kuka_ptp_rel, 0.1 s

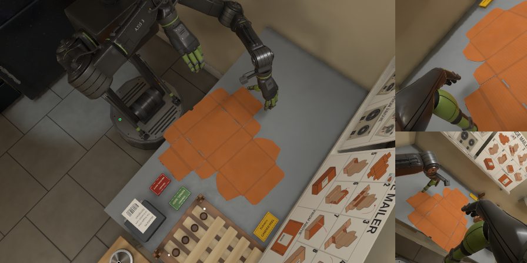R joints 129 15 -81 109 95 -98 95, 360 24 1182, 0 0 -100, 100 0 0, 96, tips 15 -12 123, 21 106 124, 4 106 125, -13 107 122, -28 104 102. L joints 68 30 -53 75 53 -83 25, 616 192 920, -18 2 -98, -97 16 18, 96, tips 15 12 123, 21 -106 124, 4 -106 125, -13 -107 122, -28 -104 102. Torso joints 392. Base. Camera 716 -391 1982, -18 26 -95, 77 64 3

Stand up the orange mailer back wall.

R: PTP_REL {A1 -0.41, A2 0.27, A3 -0.01, A4 -0.24, A5 -0.23, A6 0.34, A7 -0.57}
